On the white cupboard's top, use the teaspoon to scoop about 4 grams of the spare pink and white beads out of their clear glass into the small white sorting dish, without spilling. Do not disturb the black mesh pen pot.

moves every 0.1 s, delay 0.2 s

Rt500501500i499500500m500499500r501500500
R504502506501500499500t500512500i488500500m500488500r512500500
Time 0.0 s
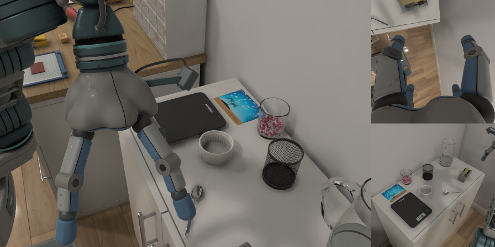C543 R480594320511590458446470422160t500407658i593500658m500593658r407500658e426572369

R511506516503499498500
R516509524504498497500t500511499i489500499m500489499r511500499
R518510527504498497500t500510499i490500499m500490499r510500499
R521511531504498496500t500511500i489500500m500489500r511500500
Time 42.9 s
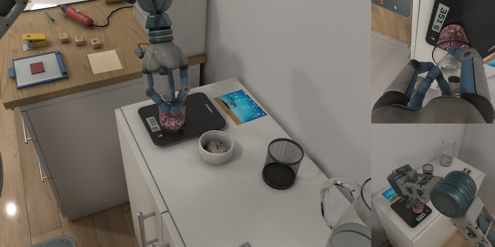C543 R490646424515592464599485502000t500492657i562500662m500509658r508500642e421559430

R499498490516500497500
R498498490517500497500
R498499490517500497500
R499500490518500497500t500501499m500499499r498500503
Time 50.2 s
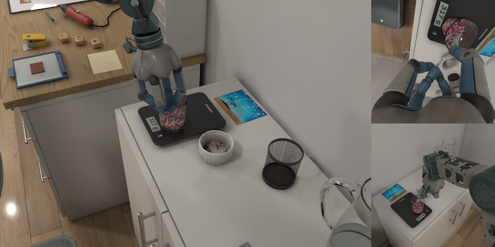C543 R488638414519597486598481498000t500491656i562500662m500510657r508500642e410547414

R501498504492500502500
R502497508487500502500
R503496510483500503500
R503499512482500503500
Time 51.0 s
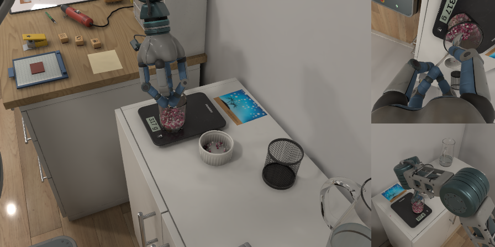C543 R489638420513588455599487503000t500491656i562500662m500510657r508500642e421558431

R502514509498500500500
R502512508503500499500
R501509505506500499500
R500506502509500499500
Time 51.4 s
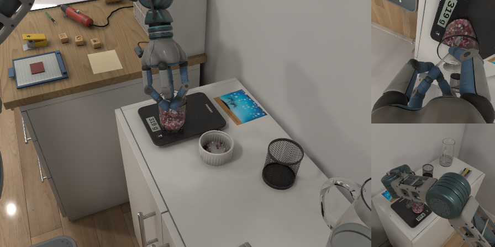C543 R490644423513586451599487503000t500491656i562500662m500510657r508500642e424563435

R500503500512500498500
R499500495515500497500
R498497492516500497500
R498497490516500497500
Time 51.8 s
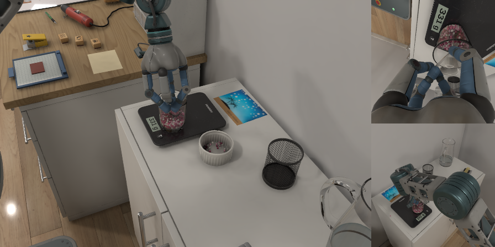C543 R490646424515592465599484501000t500491656i562500662m500510657r508500642e419559429

R498498489517500497500
R498500489518500497500
R498500490518499497500e487492472
R498501491519499497500
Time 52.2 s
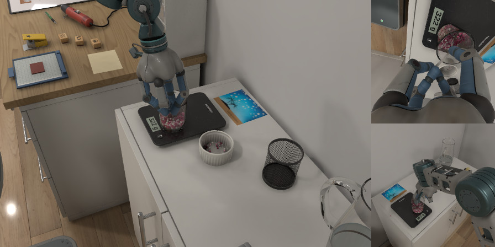C543 R489646420519597487598480497000t500491656i562500662m500510657r508500642e413552417

R498502491520500497500
R499505490520500497500
R499507490520500496500
R498506491520500496500
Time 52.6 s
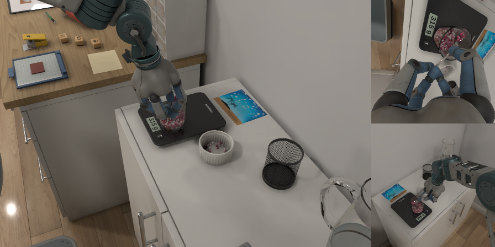C543 R488647416524596516597477491000t500491656i562500662m500510657r508500642e410550406

R499505491521500497500
R500505492520499497500
R500504493518499497500
R499503495515500497500
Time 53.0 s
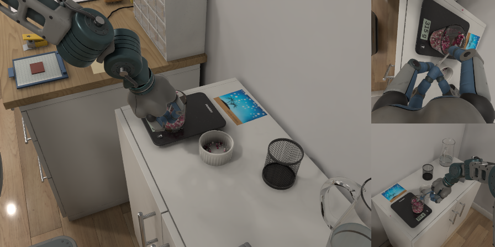C543 R488649414529586542596476484000t500491656i562500662m500510657r508500642e413551395

R499502497511500498500
R500501498
hold
R500500500501500500500
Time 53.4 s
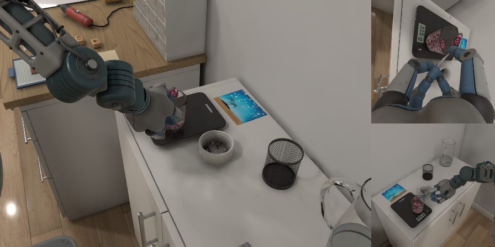C543 R488649413531579552595476481000t500491656i562500662m500510657r508500642e417553388

hold
hold
hold
hold
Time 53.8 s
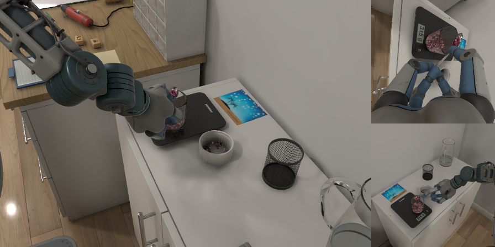C543 R488649413531579553595476481000t500491656i562500662m500510657r508500642e417553388

hold
hold
R500499499496500501500
R500497498492500501500
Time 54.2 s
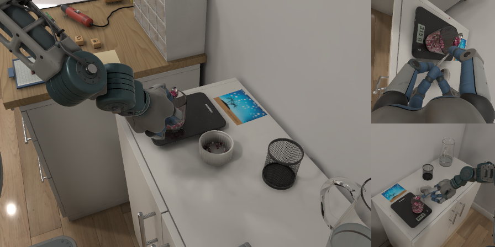C543 R488649413531579553595476481000t500491656i562500662m500510657r508500642e417553388

R499495498487500502500
R499493498484500503500
R500491499482500504500
R501490501481500504500
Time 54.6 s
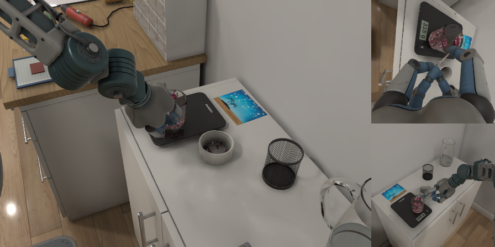C543 R488647412528589537596476486000t500491656i562500662m500510657r508500642e413550394

R501489503480500503500
R501488504480500503500
R501488505480500503500
R501489506480500504500
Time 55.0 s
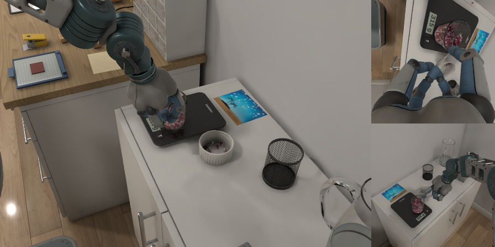C543 R488643412523597511597478492000t500491656i562500662m500510657r508500642e409548403

R501490508480500504500
R502491510480500503500
R502492511480500503500
R502492512480500504500
